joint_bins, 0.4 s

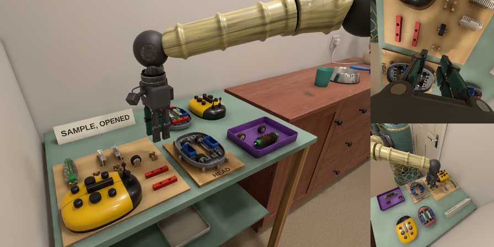R joints 128 32 53 92 -58 -77 -32, 795 -154 904, 0 0 -100, 98 -21 0, 32. Torso joints 410. Camera 336 172 1244, 63 -60 -49, -69 -72 -1

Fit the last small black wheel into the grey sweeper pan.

120 112 132 118 131 133 134 113 129
